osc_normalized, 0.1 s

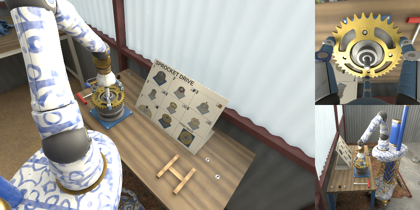R 457 53 125, -1 -1 -100, 93 36 -1, 142, tips 0 -84 145, 72 42 146, -66 37 148. Base. Camera -161 -244 756, 69 5 -72, 15 -99 7

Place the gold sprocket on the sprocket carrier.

[-0.001, 0.000, -0.020, 0.000, 0.000, 0.000, -0.83, 0.000, 0.000, 0.000, 0.000, 0.000, 0.000, 0.000, 0.000, 0.000, 0.000, 0.000, 0.000]
